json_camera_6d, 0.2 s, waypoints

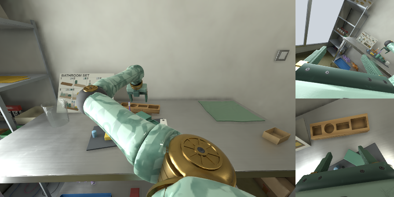R -56 8 759, 4 65 76, 100 3 -8, 82. L -363 381 -262, -54 -21 81, 79 -46 41, 110. Base. Head -75 23. Camera 445, 0 -92 -38
{"right": {"position": [-0.056, 0.008, 0.759], "rotation": [0.072, -0.758, 0.649, 0.996, 0.027, -0.079], "gripper": 0.082}, "left": {"position": [-0.363, 0.381, -0.262], "rotation": [-0.284, -0.864, -0.415, 0.792, -0.456, 0.406], "gripper": 0.110}, "base": [0.000, 0.000, 0.000], "head": [-1.303, 0.395]}

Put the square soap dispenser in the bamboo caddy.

{"right": {"position": [-0.043, 0.028, 0.750], "rotation": [-0.175, -0.784, 0.596, 0.981, -0.083, 0.178], "gripper": 0.082}, "left": {"position": [-0.363, 0.381, -0.262], "rotation": [-0.283, -0.864, -0.417, 0.793, -0.456, 0.405], "gripper": 0.110}, "base": [0.000, 0.000, 0.001], "head": [-1.303, 0.395]}
